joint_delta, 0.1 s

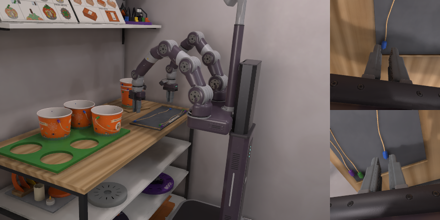R joints 11 25 10 114 0 31 92, 410 -258 80, -1 0 -100, 97 -22 -1, 18. L joints -14 30 21 85 -1 44 92, 485 88 81, 0 1 -100, -98 21 0, 18. Torso joints 681. Base. Camera -365 1659 628, 37 -88 -29, -91 -40 6

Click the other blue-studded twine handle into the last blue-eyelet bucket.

R501540529494499435500500 L498535522493500450502500 B500500500
